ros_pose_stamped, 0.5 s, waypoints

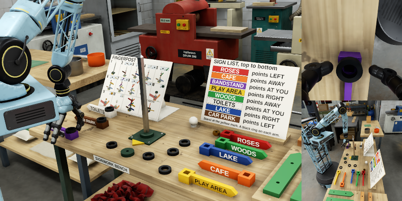R 332 358 39, 0 -1 -100, -95 -31 0, 68, tips 0 -48 173, 30 111 167, 0 43 170, -30 109 169. Base. Camera -79 -1100 711, 47 81 -36, 85 -53 -7
pose: {position: {x: 0.3319, y: 0.3576, z: 0.0387}, orientation: {x: 0.811, y: -0.586, z: 0.003, w: 0.001}}
gripper: {position: 0.0677}
thumb: {thumb_x: 0.0000, thumb_y: -0.0484, thumb_z: 0.1733}
index: {index_x: 0.0303, index_y: 0.1112, index_z: 0.1675}
middle: {middle_x: 0.0000, middle_y: 0.0427, middle_z: 0.1704}
ring: {ring_x: -0.0303, ring_y: 0.1092, ring_z: 0.1687}
base: {forward: 0.0000, left: 0.0000, turn_left: 0.000}

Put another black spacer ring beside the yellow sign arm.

pose: {position: {x: 0.3711, y: 0.3040, z: 0.0810}, orientation: {x: 0.813, y: -0.582, z: 0.004, w: 0.000}}
gripper: {position: 0.0799}
thumb: {thumb_x: 0.0000, thumb_y: -0.0534, thumb_z: 0.1758}
index: {index_x: 0.0303, index_y: 0.1247, index_z: 0.1570}
middle: {middle_x: 0.0000, middle_y: 0.0497, middle_z: 0.1784}
ring: {ring_x: -0.0303, ring_y: 0.1242, ring_z: 0.1570}
